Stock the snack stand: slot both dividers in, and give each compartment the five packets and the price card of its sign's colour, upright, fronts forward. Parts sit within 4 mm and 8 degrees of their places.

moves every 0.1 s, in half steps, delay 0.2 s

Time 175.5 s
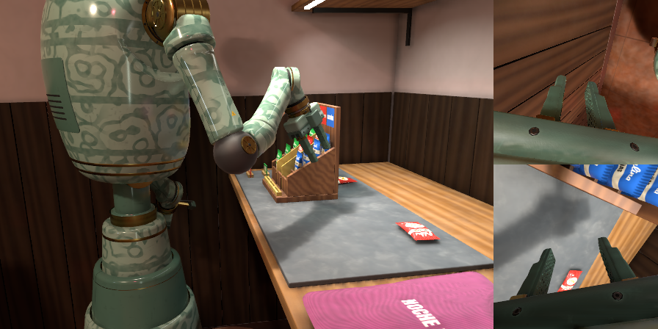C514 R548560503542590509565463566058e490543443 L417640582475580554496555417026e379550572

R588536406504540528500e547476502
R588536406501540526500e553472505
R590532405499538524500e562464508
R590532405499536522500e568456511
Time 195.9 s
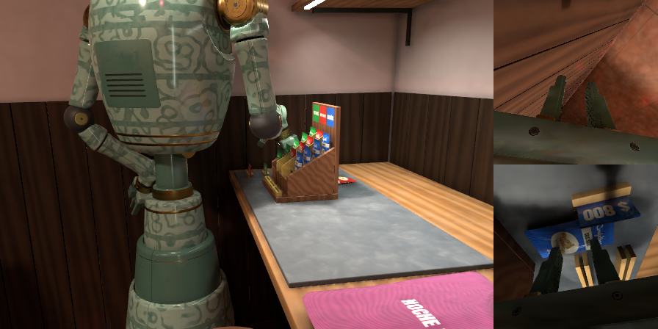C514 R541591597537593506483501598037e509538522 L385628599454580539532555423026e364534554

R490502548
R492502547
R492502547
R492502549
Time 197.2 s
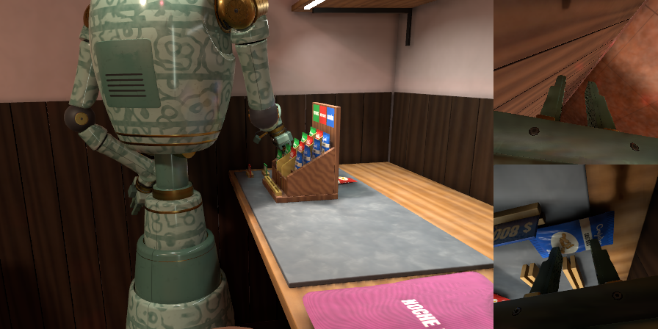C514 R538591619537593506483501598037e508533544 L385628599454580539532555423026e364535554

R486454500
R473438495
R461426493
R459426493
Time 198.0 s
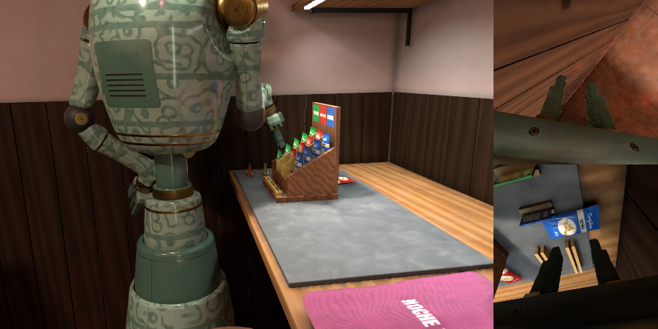C514 R529572618537593507482500598037e498535544 L385628599454580539532555423026e364534554

R500498500
hold
hold
R500504500503506504500
R501512504511520511500e506500497
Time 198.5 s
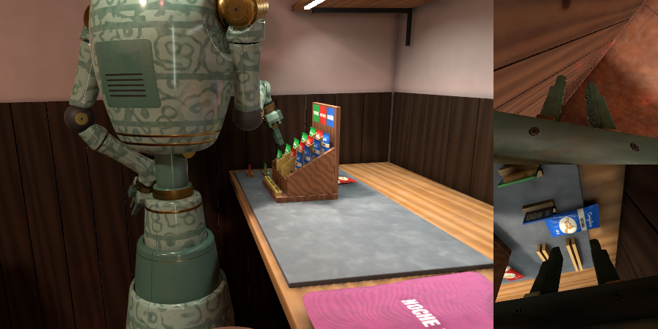C514 R527570618537593507482500598037e496534544 L385628599454580539532555423026e364535554

R501524508521538519500e513502494
R504532512530560530500e519502491
R504536518538578541500e521504491
R507534521539590549500e523502489
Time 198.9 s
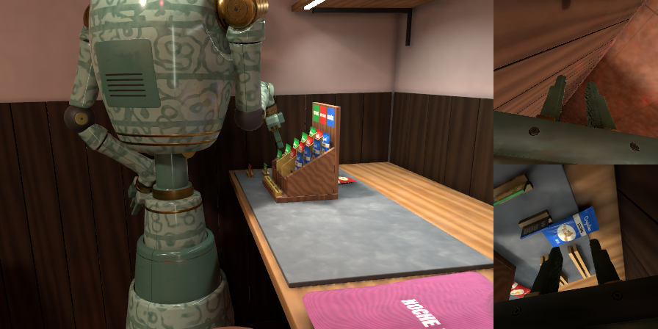C514 R528573619531595509497492600037e497535544 L385628599454580539532555423026e364534554

R511528523538600556500e526502486
R515518524536600556500e526502486
R519510524529594555500e524502487
R521504519525582549500e521502489
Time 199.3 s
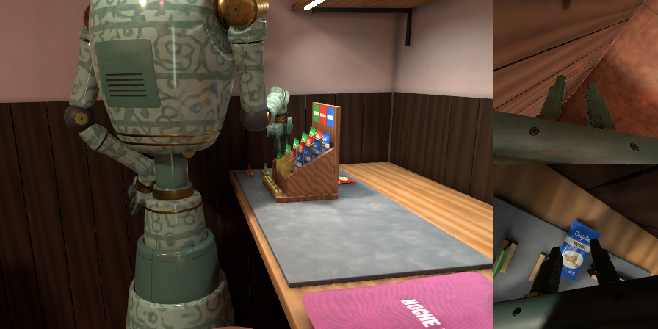C514 R529580623509597522561477576037e502535542 L385628599454580539532555423026e364534554

R518498516517562538500e515500490
R511500509511540525500e509500493
R505498505506518511500
hold
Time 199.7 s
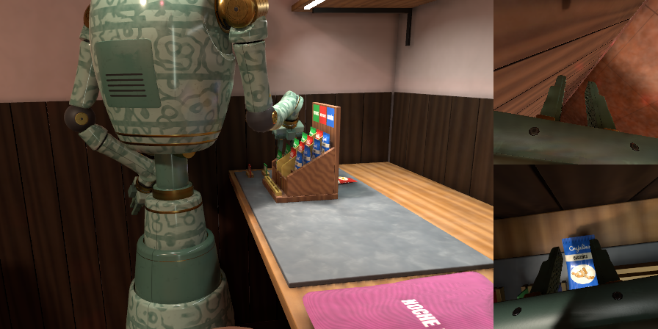C514 R533581627494591540598498521037e506535540 L385628599454580539532555423026e364535554

hold
hold
R502514498500498500538
R502530500
R502550500
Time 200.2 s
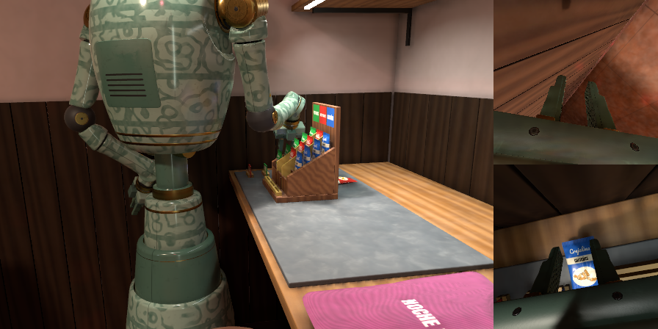C514 R534581628493591542599500516037e507535539 L385628599454580539532555423026e364534554

R500560500
R500556500
R500538500
R500518500
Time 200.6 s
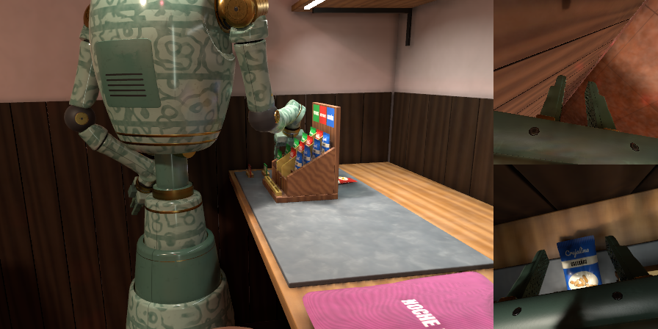C514 R534589628492591541599500517075e508535539 L385628599454580539532555423026e364534554

hold
hold
hold
R500500500500500500477
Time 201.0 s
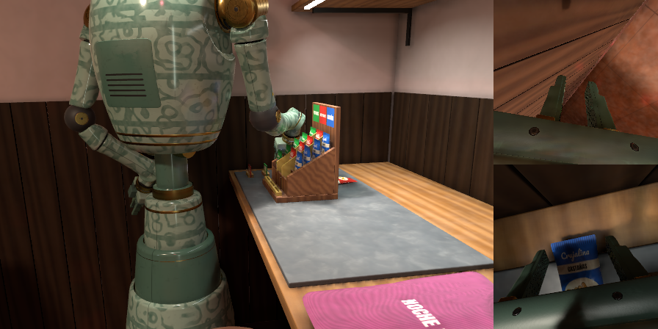C514 R534596628493591542599500517075e509535539 L385628599454580539532555423026e364534554

hold
hold
hold
hold
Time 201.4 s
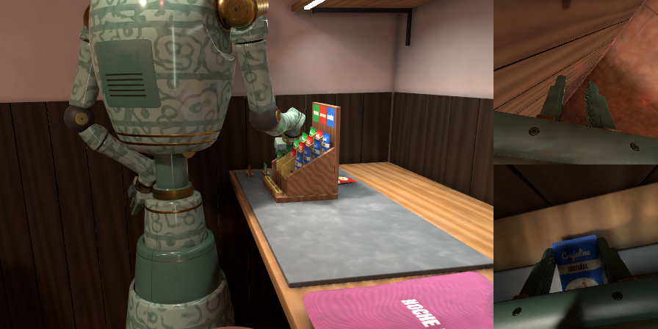C514 R534596628493591542599500517054e509535539 L385628599454580539532555423026e364534554

hold
R497488496497490496500
R495472493495480495500
R488452485492464489500
R476436473492448485500
R458422453491436479500
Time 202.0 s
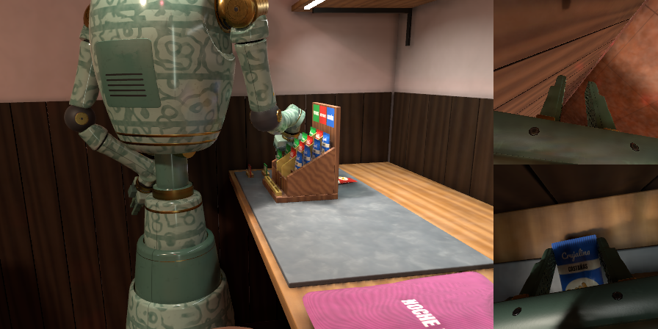C514 R533593627492591540597498524054e509535539 L385628599454580539532555423026e364534554

R441414433489428477500
R430420414489432477500e482514452
R425432405492438483500e471514445
R422444397491448489500
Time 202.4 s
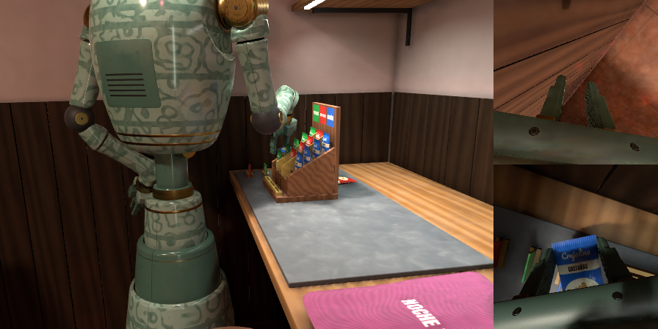C514 R524575616490595528573488567054e510536533 L385628599454580539532555423026e364534554

R421454391489458495500
R420468383488470504500
R424480379490480513500e470500411
R427492374489490522500e508488392
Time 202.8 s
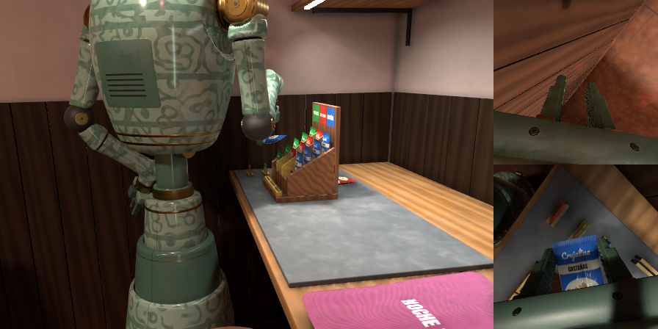C514 R508564595489598519545488588054e503539520 L385628599454580539532555423026e364534554

R432504368486498528500e510478380
R440514363482504533500e489466372
R452520363482508535500e465454371
R466526361482510535500e459438372
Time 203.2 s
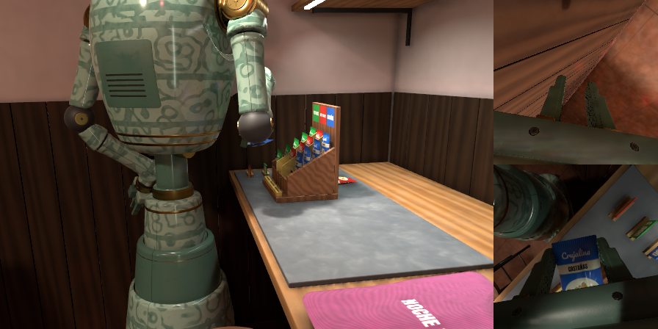C514 R494563569474596511541501591054e501537499 L385628599454580539532555423026e363535554

R483532359482508533500e458430382
R508534362487500526500e469428401
R529534369494490519500e481432420
R553532378503478510500e494440438
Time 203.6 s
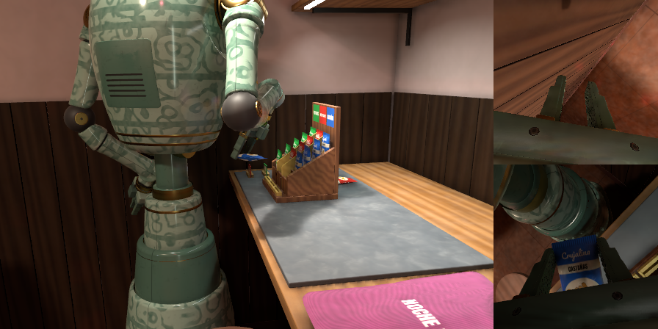C514 R488569540452588502543521588054e493525473 L385628599454580539532555423026e363535554

R574532387510468501500e500454458
R591532397517458494500e505470473
R601534410523452489500e504486487
R603544422524448487500e504504503
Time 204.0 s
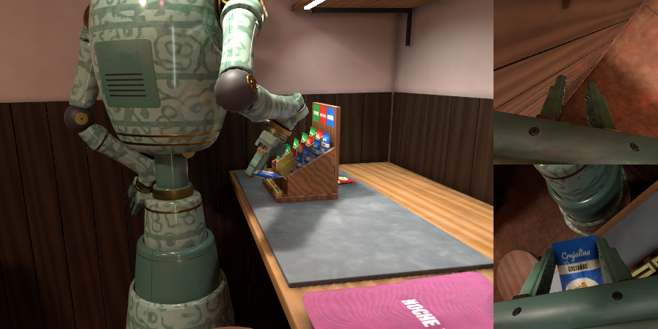C514 R501576516447585497526520594054e490513459 L385628599454580539532555423026e364534554

R597554437522450485500e504520516
R571562458515460488500e501530526
R542562478509474491500e498534533
R517554494503488496500e494528529
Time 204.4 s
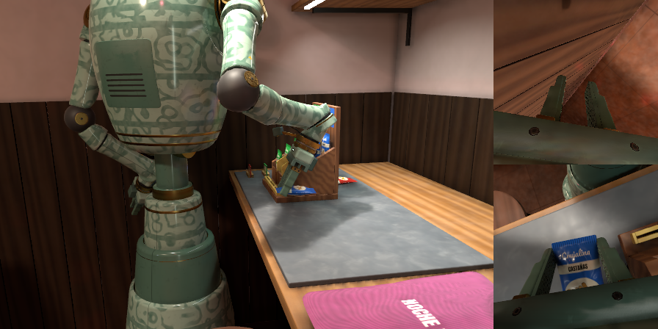C514 R521585500455589495494502600054e491512459 L385628599454580539532555423026e364535554

R504542499e493522523
R500522502
R500508502
hold
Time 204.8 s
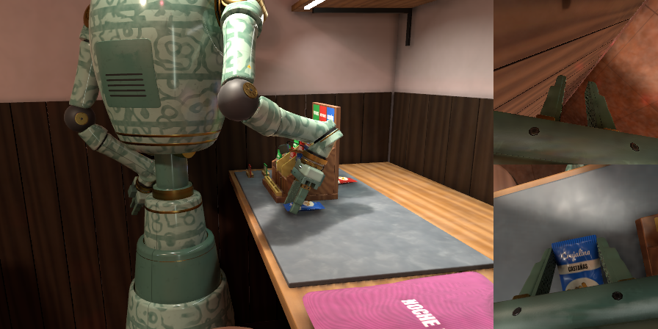C514 R524595498457590494486500599054e491518464 L385628599454580539532555423026e364534554

hold
R500500502500500500516
hold
R500500500
hold
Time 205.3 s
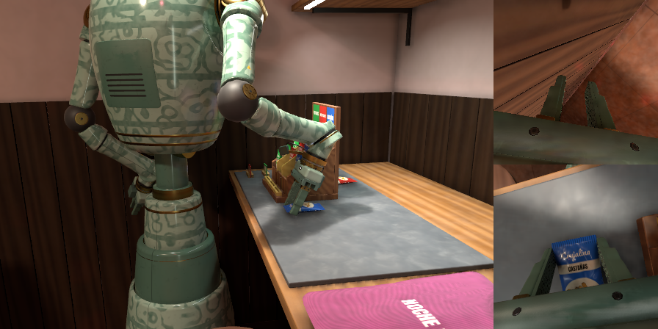C514 R524595499458590494486500599058e491518465 L385628599454580539532555423026e364534554

hold
hold
R500484500
R498468500
R490452499
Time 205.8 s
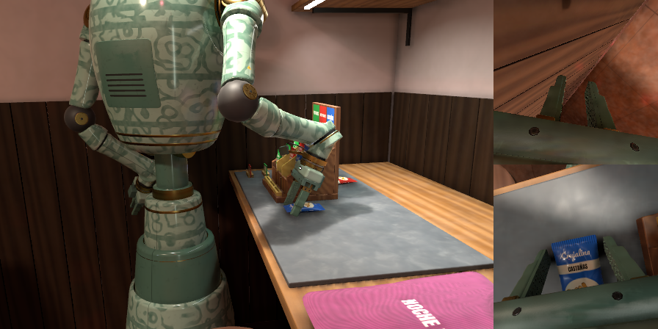C514 R524595499458590494486500599070e491518465 L385628599454580539532555423026e364535554

R479446497e486470472
R475450497e483472476
R477462497
R486480498
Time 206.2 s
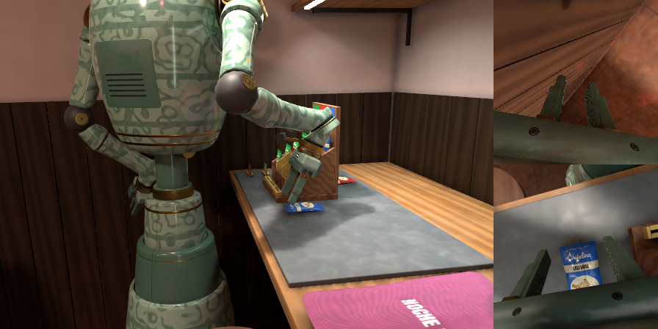C514 R522585498458591494486500599070e490514460 L385628599454580539532555423026e364535554

hold
R500498500
hold
hold
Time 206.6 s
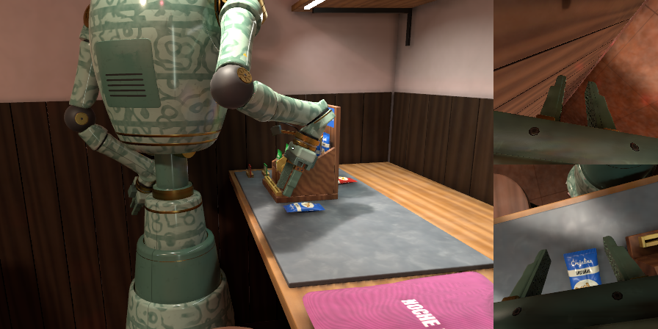C514 R519582498458591494486500599070e488510458 L385628599454580539532555423026e364534554

R511502494496506497500
R538508479487524492500
R575512458476550485500
R613512439467576476500e553492491
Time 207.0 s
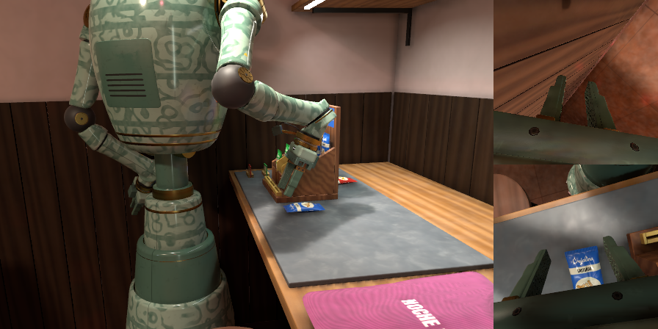C514 R521582497459591493489503599070e489510457 L385628599454580539532555423026e364534554

R645506424462596469500e569486489
R670496415461610461500e578484492
R681480416466616458500e578484498
R673466421474612457500e573482501
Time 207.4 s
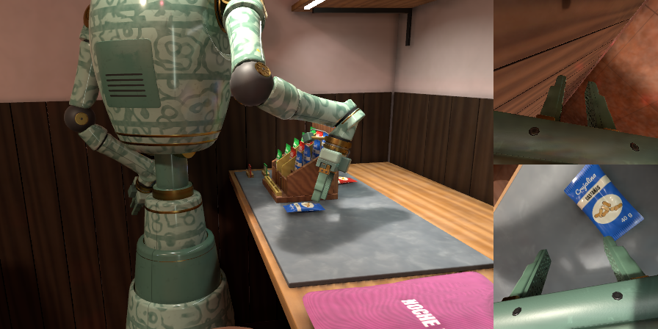C514 R546584484471595491547522585070e499509456 L385628599454580539532555423026e364535554

R651460434484598458500e561482502
R620462448489578465500e547482502
R578470466495554476500e531488502
R540484483498528486500e514494500
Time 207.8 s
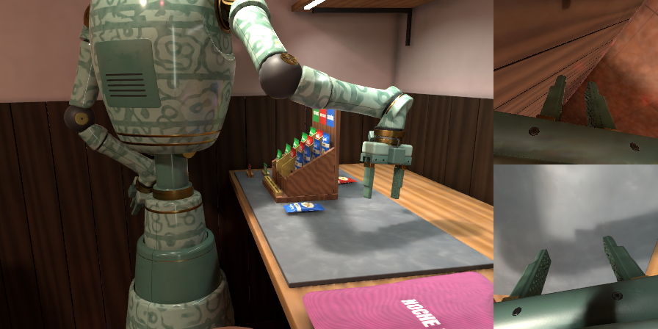C514 R579577469492599490596510525070e514505456 L385628599454580539532555423026e364534554

Re502500500
hold
R498498500
hold
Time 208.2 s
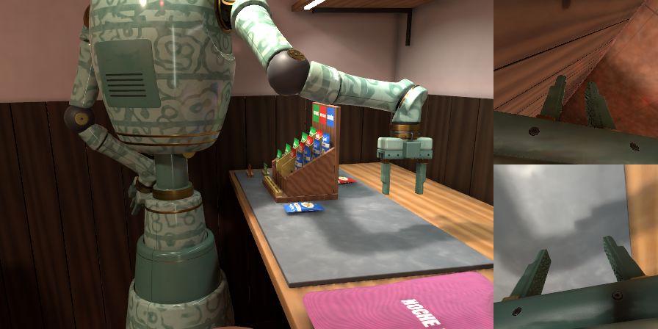C514 R587575466498599489600503507070e518504456 L385628599454580539532555423026e364535554

R501500508
R509506537506500501500
R521510586514502502500
R532510639525506503500
R540502684531510506500e571516551
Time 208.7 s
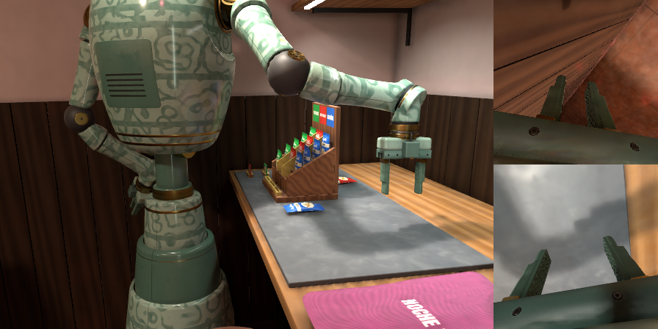C514 R587575468498600491600503507070e519504457 L385628599454580539532555423026e364535554

R541486719536512509500e589508565
R539462737536514511500e599498576
R534436731532516514500e599484580
R528412714528520516500e597468580
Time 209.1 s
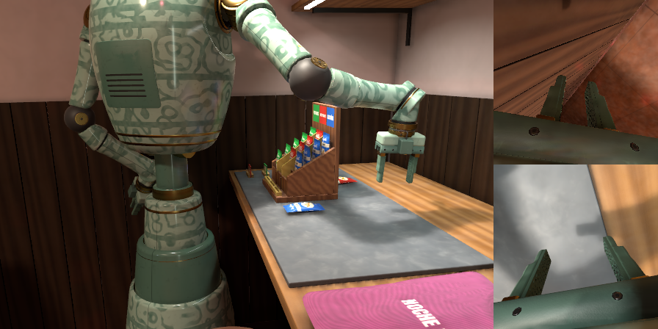C514 R595575504494599511600506502070e533507467 L385628599454580539532555423026e364535554

R523396689522524517500e591452577
R520390653516526518500e577442566
R519392616512526517500e563438552
R517402584508524513500e547440538
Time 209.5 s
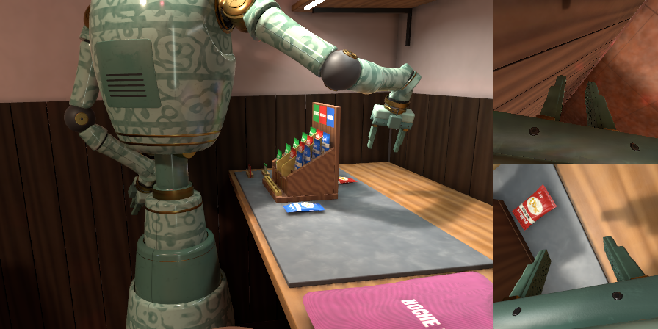C514 R601560548487594530598517490070e553501484 L385628599454580539532555423026e363535554

R516416558506522511500e534446526
R513436537505518509500e522458515
R506464517503512506500e513476508
R503484508e504488501
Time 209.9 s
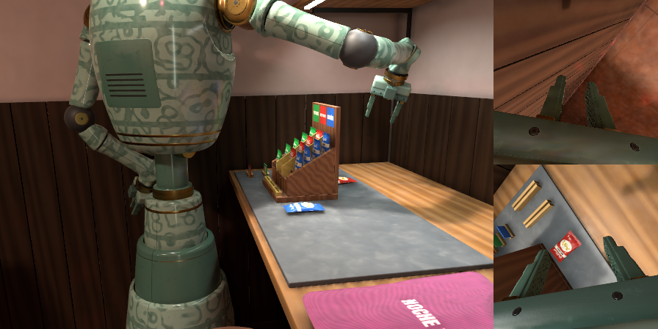C514 R605539567484591538593527474070e564489493 L385628599454580539532555423026e364534554

hold
R500498500
hold
hold
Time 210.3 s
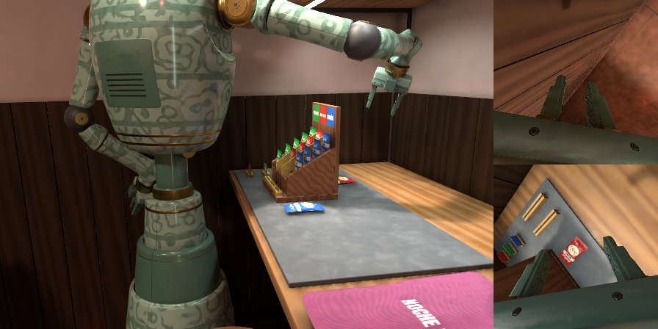C514 R606535569484590540591529470070e566485494 L385628599454580539532555423026e364534554

R498502500500502502500
R492512503497504504500
R483526506493508509500
R475538509490514513500
R465550511486520518500e502510516
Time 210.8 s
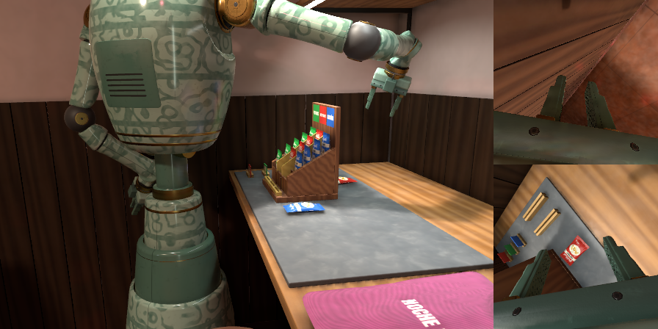C514 R605536570483591539589531467070e566486494 L385628599454580539532555423026e364534554

R457562510481524521500e503508520
R451568510477528523500e503510524
R445572509473532524500e502514528
R441574508471532522500e502514530
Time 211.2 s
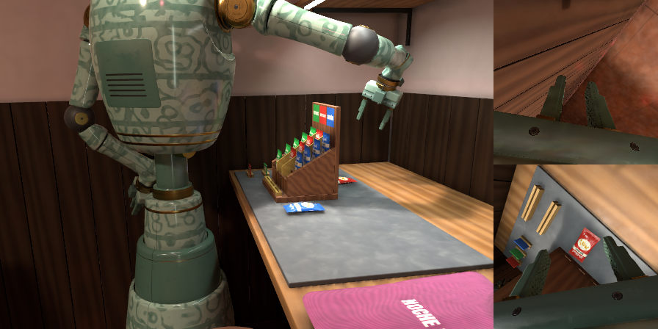C514 R599546572477592533581537454070e566488497 L385628599454580539532555423026e364534554

R442574502466532519500e502510532
R443572497464534515500e502510534
R447566493463534511500e502506534
R452560488465532509500e502502532
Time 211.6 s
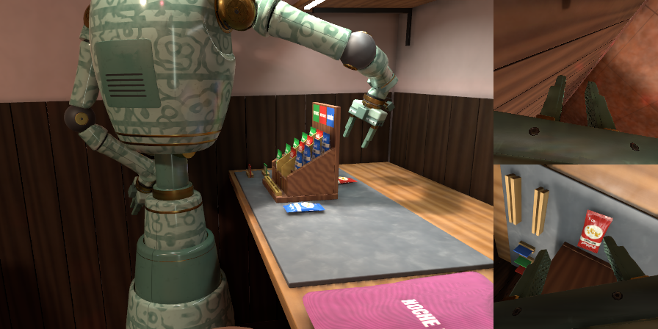C514 R586563573468593517558534426070e567491504 L385628599454580539532555423026e364535554

R459552483466528504500e504500530
R467544482470526502500e504500528
R476536483474522499500e503498524
R484528484477518497500e501498520
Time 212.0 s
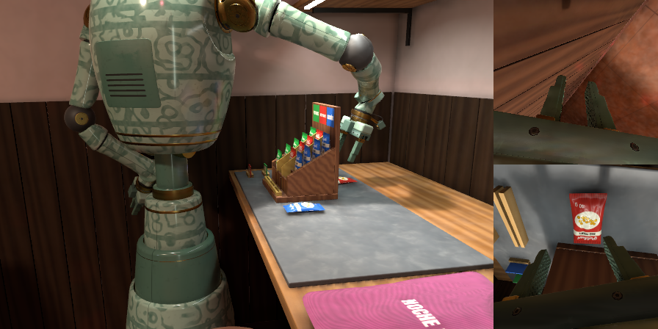C514 R577574571465594503540518410070e567492511 L385628599454580539532555423026e364535554

R490520485483514496500e502498514
R494512489490508497500e501498508
R497506494494504499500
hold
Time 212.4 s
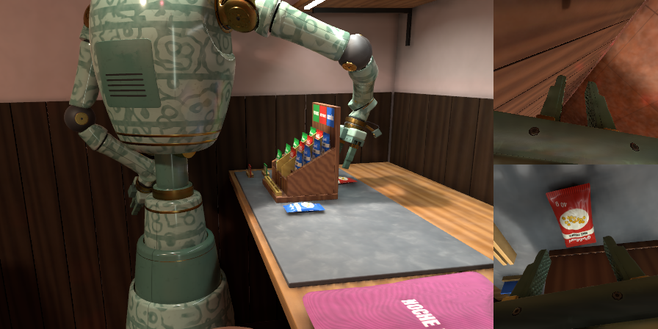C514 R574581567467594492527501404070e568491515 L385628599454580539532555423026e364534554

hold
hold
R500510500502500500505
R504526499
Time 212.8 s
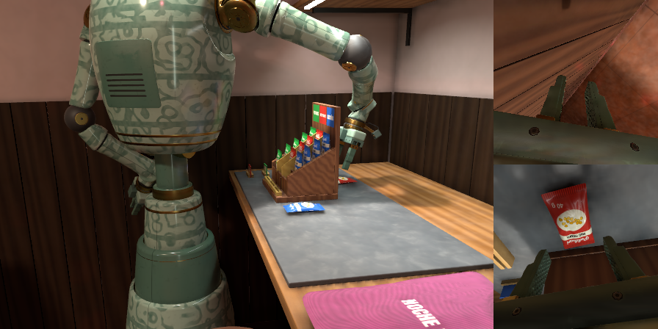C514 R573581567467594491525500403070e568491516 L385628599454580539532555423026e363535554

R506546499
R506558501
R502552500
R502536500
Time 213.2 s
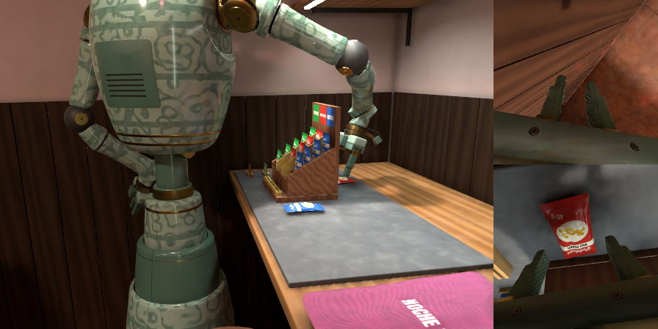C514 R574586567467594492525500403075e566495518 L385628599454580539532555423026e363535554

R502518500
hold
R500500500500500500500
hold
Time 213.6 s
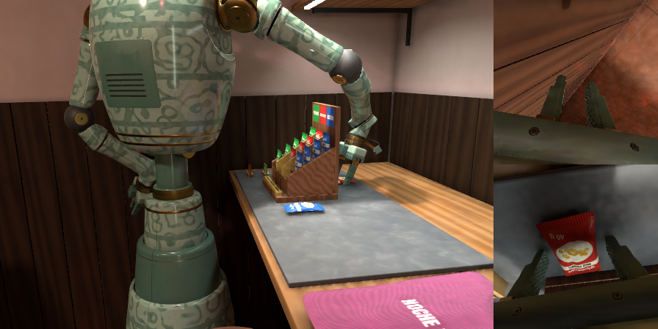C514 R575595567467594492525500403075e563500522 L385628599454580539532555423026e363535554

hold
R500498500500500500477
hold
hold
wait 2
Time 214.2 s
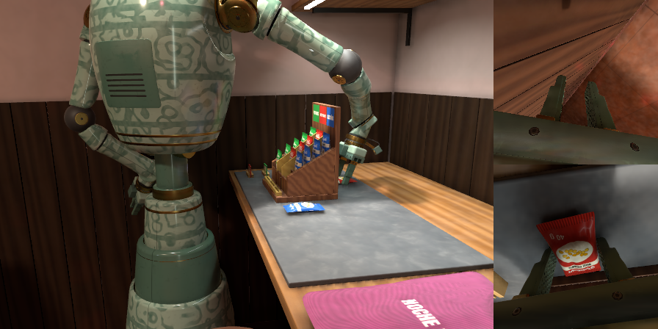C514 R575595567467594491525500403054e563500522 L385628599454580539532555423026e363535554

hold
R501488494502492502500
R506476485504484503500
R519466459509472511500
R530464434515460518500
R536464405518446518500
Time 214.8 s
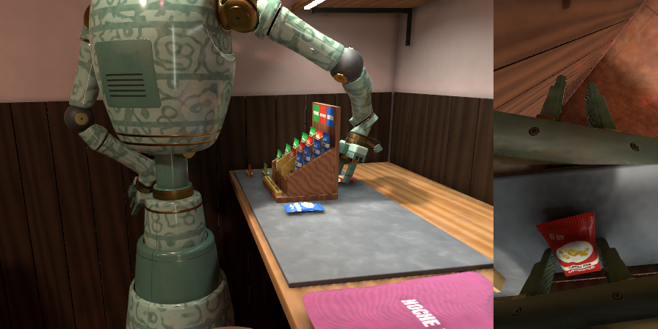C514 R575593566466594491531502405054e564499520 L385628599454580539532555423026e364535554

R531466383520436514500
R515470369514430502500
R498478365507428489500
R479498374495438478500
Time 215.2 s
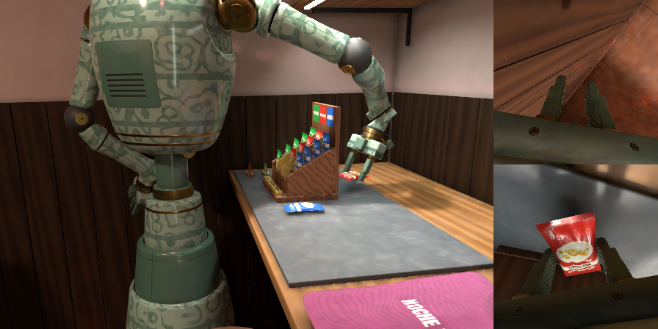C514 R582585548460591488562517423054e567492509 L385628599454580539532555423026e364535554

R469520389488454473500
R470540425489472479500
R480550458492486489500
R490548483496494497500
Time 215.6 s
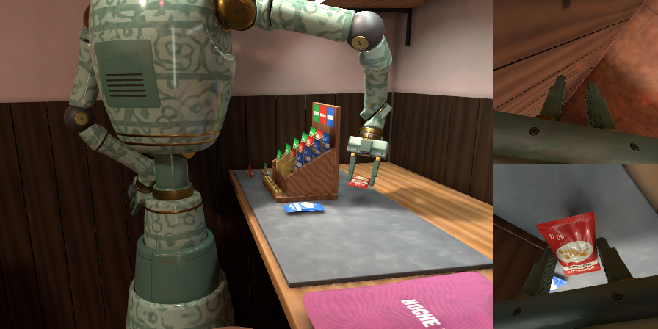C514 R579585522480594473590506457054e568479494 L385628599454580539532555423026e364535554

R497538494
R498520500
hold
hold
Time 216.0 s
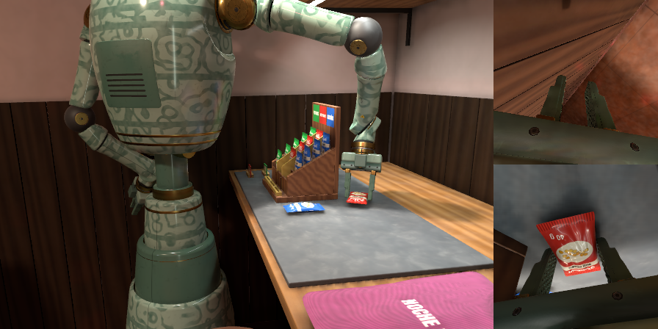C514 R576593516487594468593500463054e567484495 L385628599454580539532555423026e364535554

R500502500500500500516
hold
R500500500
hold
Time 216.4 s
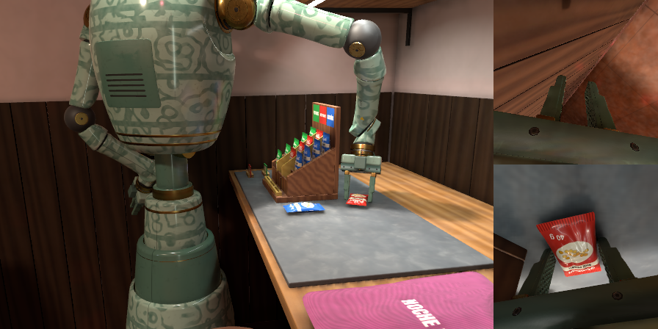C514 R576595516487594468593500463070e567485495 L385628599454580539532555423026e364535554

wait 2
R500484500
R500468502
R507458509499498506500
R513456521496494517500
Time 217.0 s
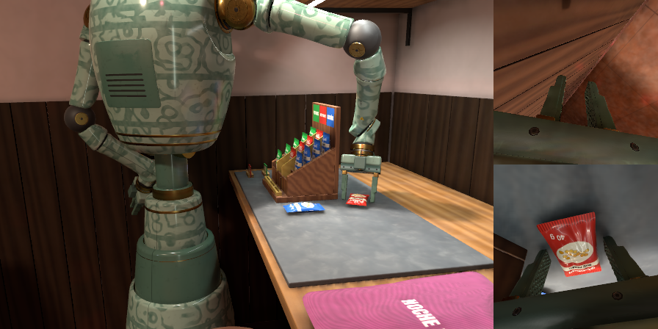C514 R576594516487594468593500463070e567484495 L385628599454580539532555423026e363535554

R524450545491492527500
R528444573488494534500
R526444593489500524500
R522450594489506508500
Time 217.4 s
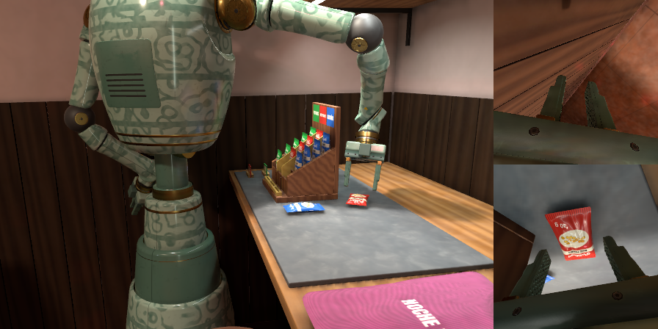C514 R579585521479591465594509466070e568482496 L385628599454580539532555423026e364535554

R521462568489508493500e505510554
R521476536492504489500
R514490512497502490500
hold
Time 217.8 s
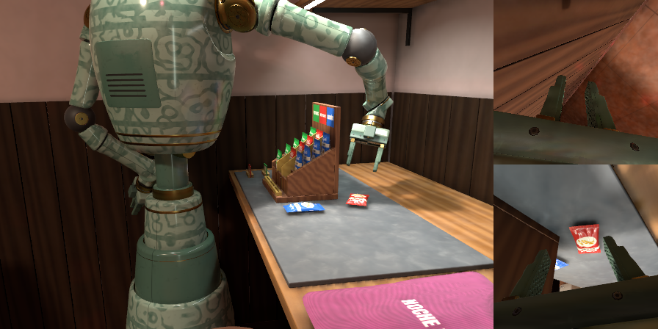C514 R584575538470586459592515463070e568488509 L385628599454580538532555423026e364535554

R500498500
hold
B499500499
B493502489
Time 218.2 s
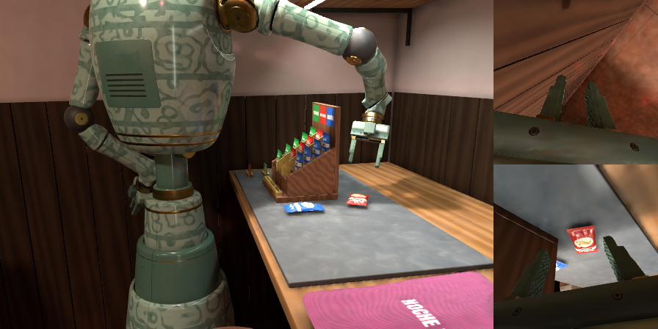C514 R586573540473587458592510461070e569488510 L385628599454580539532555423026e363535554

B481505472
B468508454
B460511443
B459511441
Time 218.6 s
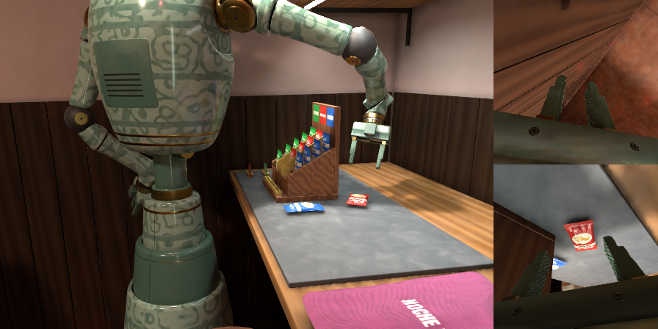C514 R584574533471586459590510458070e566487503 L386628599456580540529555422026e362535554

B464510447
B474507462
B487504481
B493499487
